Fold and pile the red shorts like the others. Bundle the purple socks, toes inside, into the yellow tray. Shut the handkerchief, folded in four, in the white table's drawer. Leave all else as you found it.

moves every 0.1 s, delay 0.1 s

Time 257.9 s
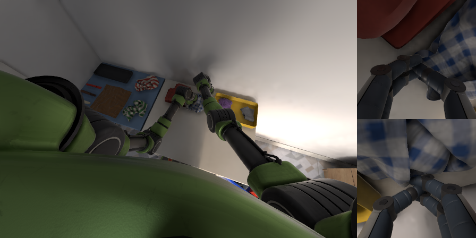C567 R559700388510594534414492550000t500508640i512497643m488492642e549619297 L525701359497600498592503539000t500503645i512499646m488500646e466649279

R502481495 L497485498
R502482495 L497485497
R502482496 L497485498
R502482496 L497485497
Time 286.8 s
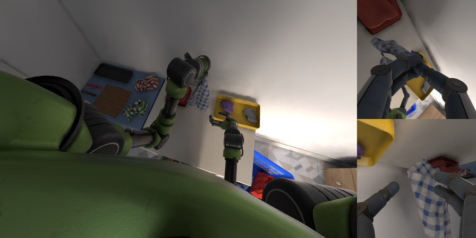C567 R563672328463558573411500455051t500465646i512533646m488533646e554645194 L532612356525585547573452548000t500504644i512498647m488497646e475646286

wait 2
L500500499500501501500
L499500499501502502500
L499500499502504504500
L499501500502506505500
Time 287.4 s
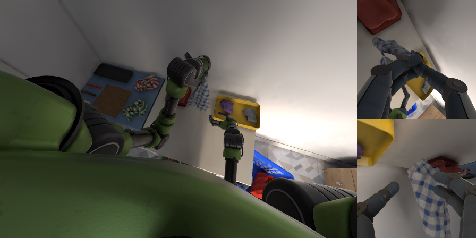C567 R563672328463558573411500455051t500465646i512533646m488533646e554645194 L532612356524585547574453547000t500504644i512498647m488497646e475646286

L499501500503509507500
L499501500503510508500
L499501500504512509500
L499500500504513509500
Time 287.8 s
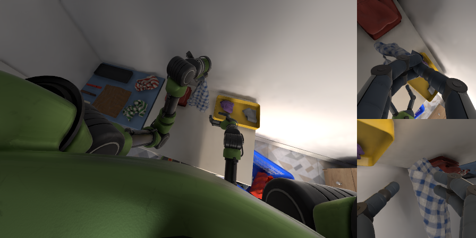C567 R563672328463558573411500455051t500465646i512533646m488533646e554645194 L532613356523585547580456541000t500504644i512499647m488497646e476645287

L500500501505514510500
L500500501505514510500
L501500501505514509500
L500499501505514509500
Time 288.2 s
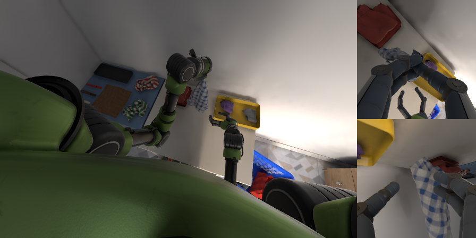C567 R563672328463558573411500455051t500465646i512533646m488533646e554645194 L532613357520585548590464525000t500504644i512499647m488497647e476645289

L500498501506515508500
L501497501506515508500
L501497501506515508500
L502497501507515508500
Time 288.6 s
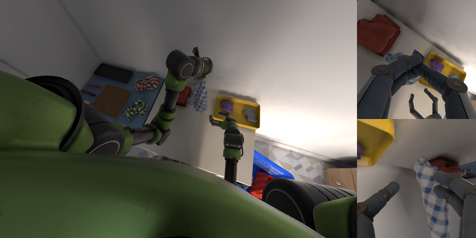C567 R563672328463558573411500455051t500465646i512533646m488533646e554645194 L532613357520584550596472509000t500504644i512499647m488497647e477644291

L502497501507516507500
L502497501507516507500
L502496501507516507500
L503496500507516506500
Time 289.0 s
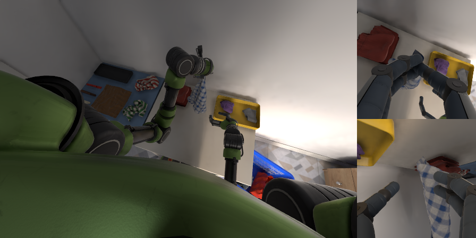C567 R563672328463558573411500455051t500465646i512533646m488533646e554645194 L533612358522582553598480491000t500504644i512500646m488496647e477643293

L503495500508516506500
L503496500507516505500
L503496500507514504500
L502496500506512504500
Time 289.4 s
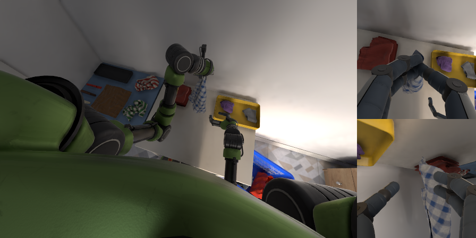C567 R563672328463558573411500455051t500465646i512533646m488533646e554645194 L535611358526579556595488473000t500504644i512500646m488496647e478642295

L502496499505509503500
L501497499503507502500
L501498499502505501500
hold
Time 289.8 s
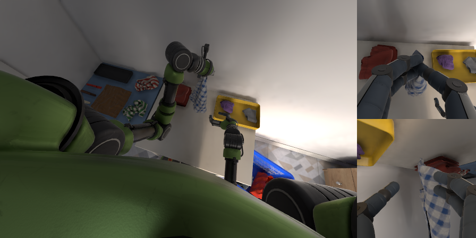C567 R563672328463558573411500455051t500465646i512533646m488533646e554645194 L536610359529577557592494461000t500504644i512500646m488496647e478642296

hold
hold
hold
hold
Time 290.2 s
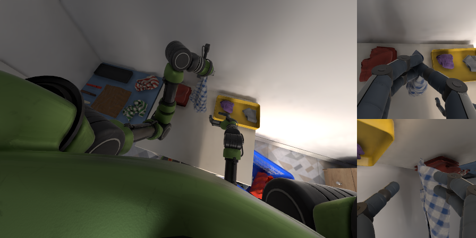C567 R563672328463558573411500455051t500465646i512533646m488533646e554645194 L536610359530577557591494459000t500504644i512500646m488496647e478641296

B494500500
B482499500
B469497499
B457496499
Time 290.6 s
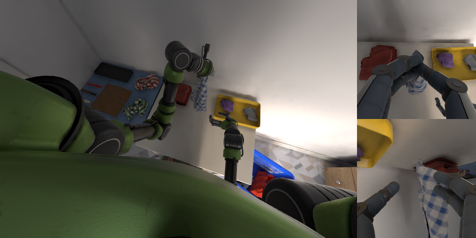C567 R563673327463558572411500454051t500465646i512533646m488533646e553645191 L536610358530577556591494459000t500504644i512500646m488496647e477641294

B447496499
B439496499
B435495499
B433494499
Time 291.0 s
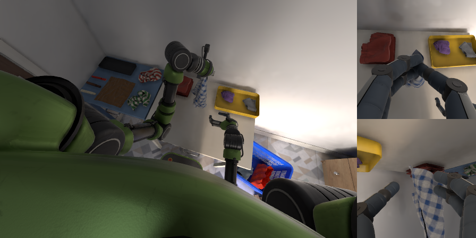C567 R561674326463558573411500455051t500465646i512533646m488533646e551647195 L534612357531576557591494458000t500504644i512500646m488496647e476643299

B434494499
B437495499
B442496499
B450496499
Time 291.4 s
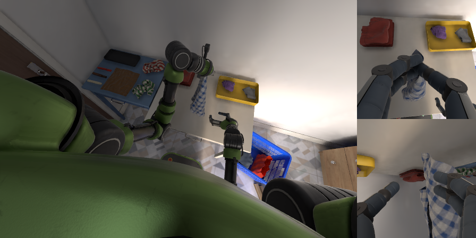C567 R556678325463558573411500455051t500465646i512533646m488533646e547651195 L529616356530576557591494459000t500504644i512500646m488496647e471647297

B461497500
B473498500
B486499500
hold
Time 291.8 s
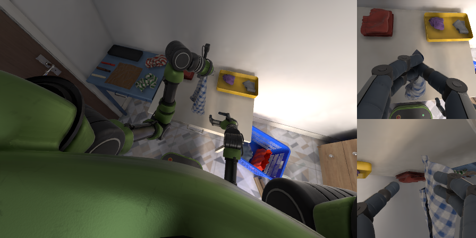C566 R565673332463557573411500455051t500465646i512533646m488533646e556647201 L537611363530576557591494459000t500504644i512500646m488496647e480643303

hold
hold
hold
hold
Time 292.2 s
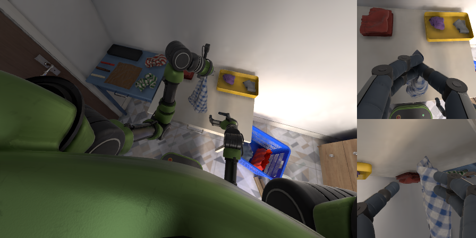C567 R562677330463558573411500455051t500465646i512533646m488533646e551649196 L534614361531577556591494458000t500504644i512500646m488496647e476645298

hold
hold
hold
hold
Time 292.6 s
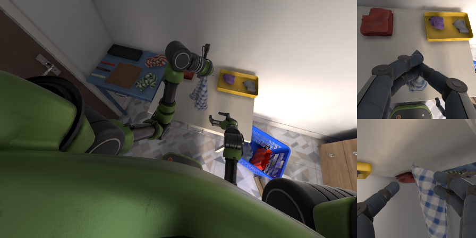C567 R565674332463558573411500455051t500465646i512533646m488533646e556647199 L537611363530576557591494459000t500504644i512500646m488497647e479643301

hold
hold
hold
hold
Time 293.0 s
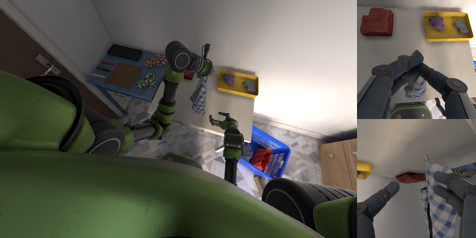C567 R565674332463558573411500455051t500465646i512533646m488533646e555647198 L537611363530577557591494459000t500504644i512500646m488497647e479643301

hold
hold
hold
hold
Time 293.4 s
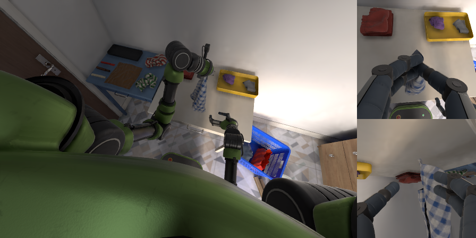C567 R565674332463558573411500455051t500465646i512533646m488533646e555647198 L537611363530577557591494459000t500504644i512500646m488497647e479643301

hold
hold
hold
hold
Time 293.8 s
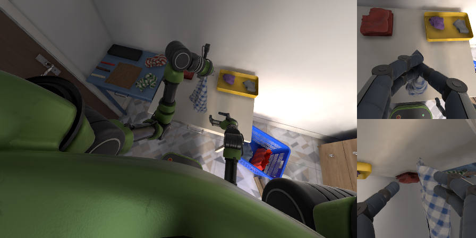C567 R565674332463558573411500455051t500465646i512533646m488533646e555647198 L537611363530577557591494459000t500504644i512500646m488497647e479643301

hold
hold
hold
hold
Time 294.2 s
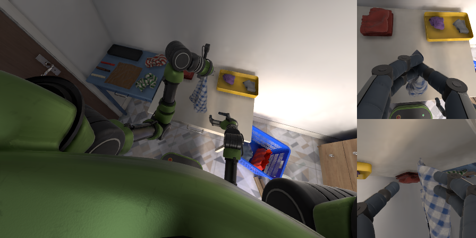C567 R565674332463558573411500455051t500465646i512533646m488533646e555647198 L537611363530577557591494459000t500504644i512500646m488497647e479643301

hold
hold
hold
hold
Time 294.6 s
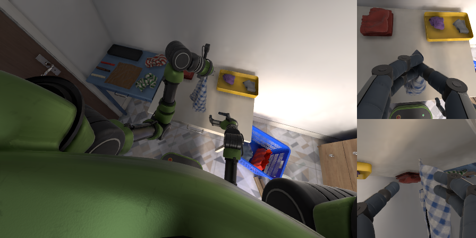C567 R565674332463558573411500455051t500465646i512533646m488533646e555647198 L537611363530577557591494459000t500504644i512500646m488497647e479643301

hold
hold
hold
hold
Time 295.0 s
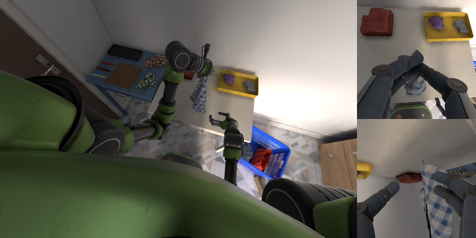C567 R565674332463558573411500455051t500465646i512533646m488533646e555647198 L537611363530577557591494459000t500504644i512500646m488497647e479643301

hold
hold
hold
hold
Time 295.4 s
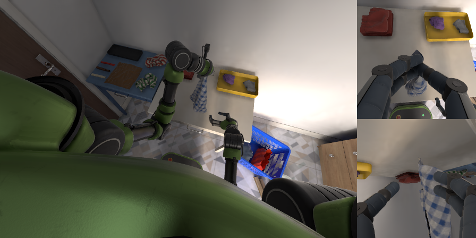C567 R565674332463558573411500455051t500465646i512533646m488533646e555647198 L537611363530577557591494459000t500504644i512500646m488497647e479643301

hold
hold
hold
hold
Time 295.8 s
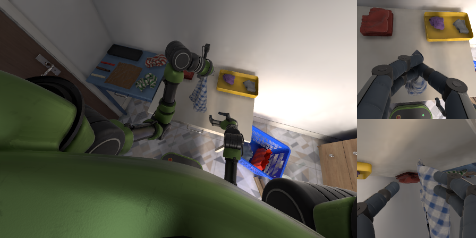C567 R565674332463558573411500455051t500465646i512533646m488533646e555647198 L537611363530577557591494459000t500504644i512500646m488497647e479643301

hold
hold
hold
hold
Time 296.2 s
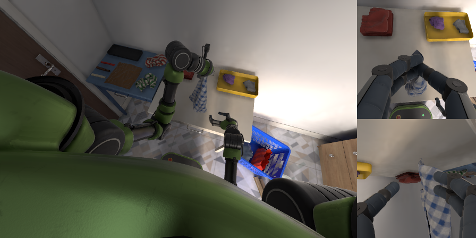C567 R565674332463558573411500455051t500465646i512533646m488533646e555647198 L537611363530577557591494459000t500504644i512500646m488497647e479643301

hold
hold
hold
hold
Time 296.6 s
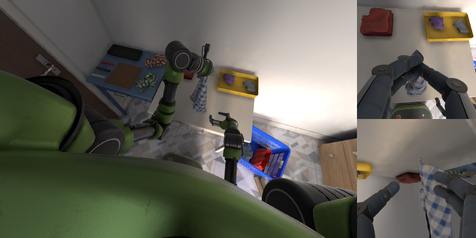C567 R565674332463558573411500455051t500465646i512533646m488533646e555647198 L537611363530577557591494459000t500504644i512500646m488497647e479643301

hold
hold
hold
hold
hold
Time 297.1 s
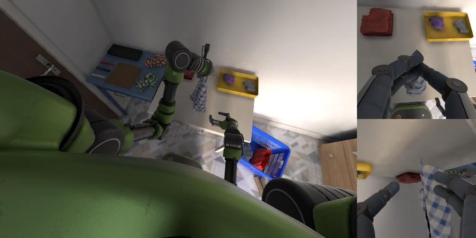C567 R565674332463558573411500455051t500465646i512533646m488533646e555647198 L537611363530577557591494459000t500504644i512500646m488497647e479643301

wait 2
R500501502499499500500t500503500i500498500m500498500
R500503504498498501500t500505500i500496500m500495500
R500505509497497501500t500505500i500495500
R499506512496495502500t500504499i500498500m500497500
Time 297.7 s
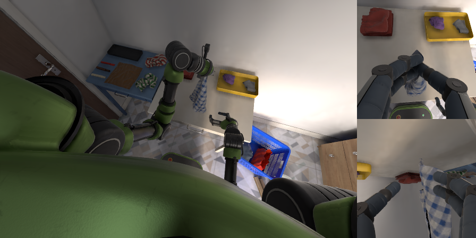C567 R565674333462558572411500454047t500468646i512532646m488532646e555647199 L537611363530577557591494459000t500504644i512500646m488497647e479643301

R499507516496493502500t500511497i500492499m500492499
R499506519495491502500t500501500i500499500m500499500
R499504520496490502500
R499502521496489502500t500495501
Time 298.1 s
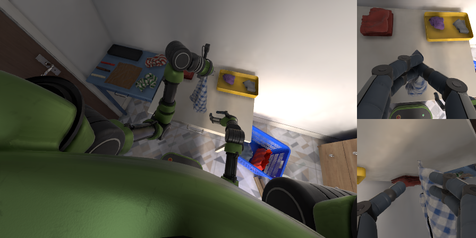C567 R565677337456560567415495448033t500476644i512526646m488525646e556649207 L537611363530577557591494459000t500504644i512500646m488497647e479643301

R499500520497488502500
R499497520498487502500
R499494520499486502500
R500491520501485501500
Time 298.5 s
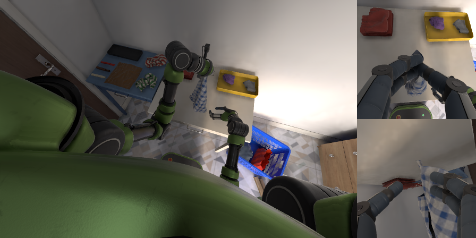C567 R564677344447562558422491438040t500471645i512528646m488528646e557652217 L537611363530577557591494459000t500504644i512500646m488497647e479643301

R501488520502484501500
R502486519503484501500
R503483519504484500500
R504480518506484500500
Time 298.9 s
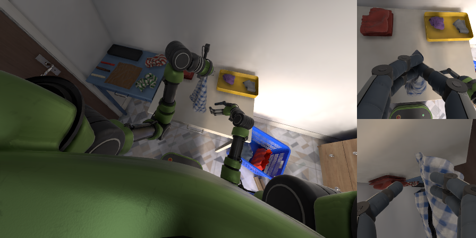C567 R564674350437560549434491426040t500471645i512528646m488528646e560653229 L537611363530577557591494459000t500504644i512500646m488497647e479643301

R505480516507485500500
R505480514507486500500
R504483511506489499500
R503487508505491499500
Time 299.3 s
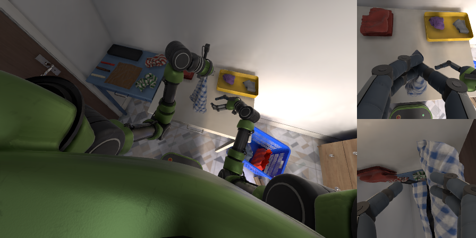C567 R565668355429557542447496415040t500471645i512528646m488528646e564653238 L537611363530577557591494459000t500504644i512500646m488497647e479643301

R502491504
hold
R500498500
hold
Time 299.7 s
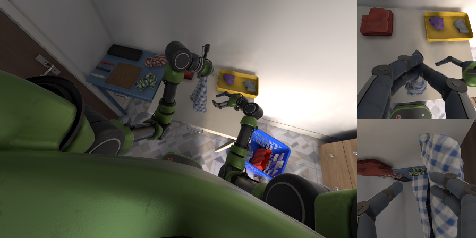C567 R566665357427556538454500411040t500471645i512528646m488528646e566652243 L537611363530577557591494459000t500504644i512500646m488497647e479643301

hold
hold
hold
R499500499
R498500499
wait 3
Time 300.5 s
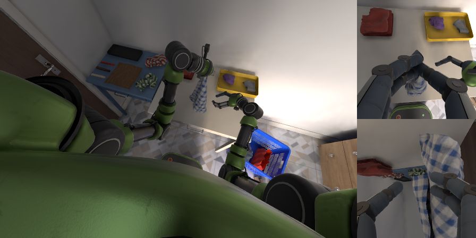C567 R566665358427556538454500411040t500471645i512528646m488528646e566652243 L537611363530577557591494459000t500504644i512500646m488497647e479643301

hold
Rt500504500i500496500m500495500
R499499499501501501500
R499500498501502502500t500504500i500496500m500496500
R498500497502503502500t500506499i500496499m500496499
R498500497502503503500t500501500i500499500m500499500
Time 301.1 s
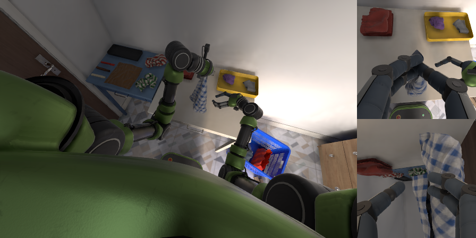C567 R566665357426555539453500412033t500474645i512524646m488523646e565652242 L537611363530577557591494459000t500504644i512500646m488497647e479643301

R497500497502504503500t500506498i500496499m500495499
R496500497503504504500t500499501i500500501m500501501
R495500497503505504500
R494500498503505504500
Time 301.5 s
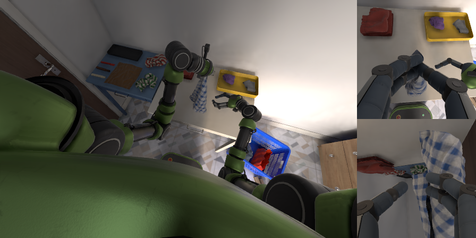C567 R565665357426552543450500414025t500479644i512522646m488520646e564653239 L537611363530577557591494459000t500504644i512500646m488497647e479643301

R494500498503506504500
R494501498503506505500
R493501499504506505500
R492501500504506505500
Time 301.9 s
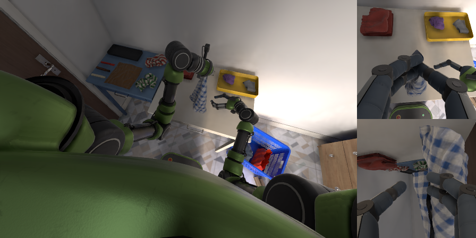C567 R563666357427547549445501417030t500476646i512523647m488523647e562653235 L537611363530577557591494459000t500504644i512500646m488497647e479643301

R492501500504506505500
R492501501503505505500
R492501501503505505500
R491501502503505504500
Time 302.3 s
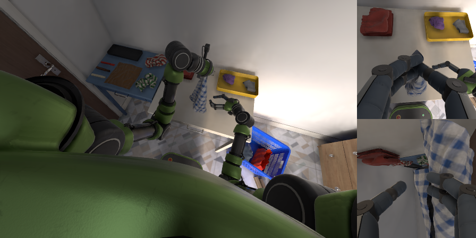C567 R561666357428541556439501421030t500476646i512523647m488523647e561653231 L537611363530577557591494459000t500504644i512500646m488497647e479643301

R490501502503506504500
R489500503503505503500
R488501504
R486500506
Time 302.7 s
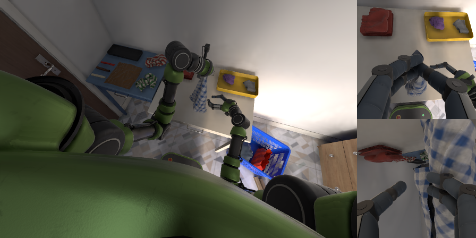C567 R558666358429536561435500424030t500476646i512523647m488523647e560653229 L537611363530577557591494459000t500504644i512500646m488497647e479643301

R484500508
R482500510
R480501510500500501500
R481501509
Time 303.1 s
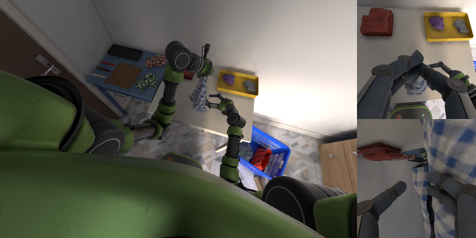C567 R554667361430535562434500425030t500476646i512523647m488523647e560653229 L537611363530577557591494459000t500504644i512500646m488497647e479643301

R483500508
R486500507
R488499506
R490500504
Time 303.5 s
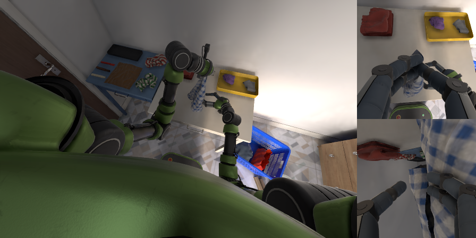C567 R548667364429534562434500425030t500476646i512523647m488523647e561653231 L537611363530577557591494459000t500504644i512500646m488497647e479643301

R493500503
R495500501
hold
hold
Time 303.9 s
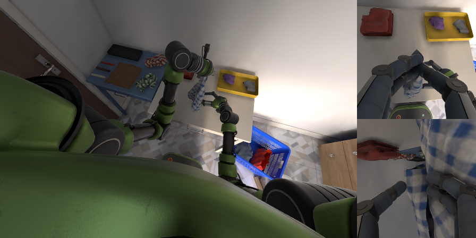C567 R546667365429534562434500425030t500476646i512523647m488523647e561653232 L537611363530577557591494459000t500504644i512500646m488497647e479643301

hold
hold
hold
hold
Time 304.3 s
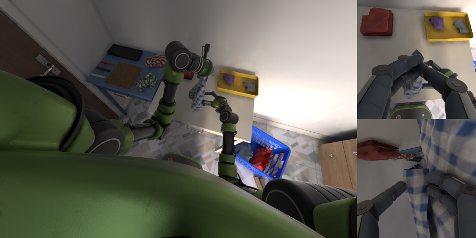C567 R546667365429534562434500425030t500476646i512523647m488523647e561653232 L537611363530577557591494459000t500504644i512500646m488497647e479643301

hold
hold
hold
hold
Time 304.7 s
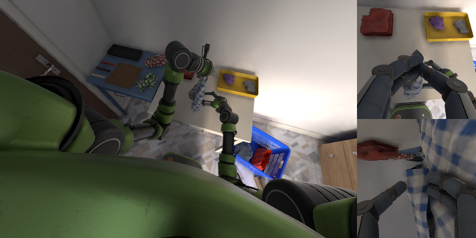C567 R546667365429534562434500425030t500476646i512523647m488523647e561653232 L537611363530577557591494459000t500504644i512500646m488497647e479643301

hold
hold
hold
hold
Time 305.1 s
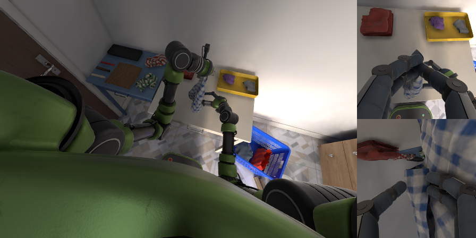C567 R546667365429534562434500425030t500476646i512523647m488523647e561653232 L537611363530577557591494459000t500504644i512500646m488497647e479643301

hold
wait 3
R498499499t500496500i500503500m500504500
R497500499t500491500i500509500m500509500
R495500499t500491500
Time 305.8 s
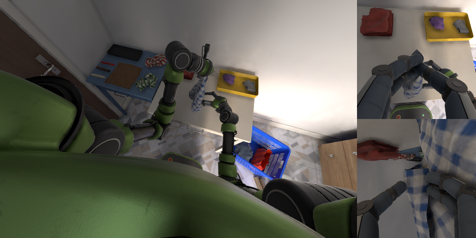C567 R546667365429534562434500425031t500476646i512523647m488523647e561653232 L537611363530577557591494459000t500504644i512500646m488497647e479643301

R494501500
R493501501
R493501502
R493501502
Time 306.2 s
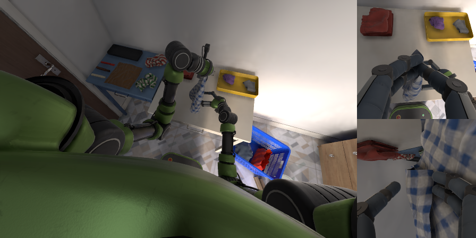C567 R544668365429534562434500425047t500467646i512532647m488531647e561653232 L537611363530577557591494459000t500504644i512500646m488497647e479643301

R493501502
R494500502
R495500502
hold
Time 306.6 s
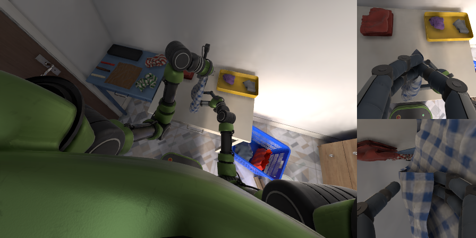C567 R542668366429534562434500425048t500467646i512532647m488531647e561653232 L537611363530577557591494459000t500504644i512500646m488497647e479643301

hold
R499499500
hold
hold
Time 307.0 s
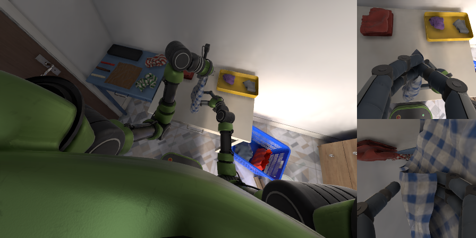C567 R541668367429534562434500425048t500467646i512532647m488531647e561653233 L537611363530577557591494459000t500504644i512500646m488497647e479643301

hold
hold
hold
R501499498t500508500i500492500m500492500
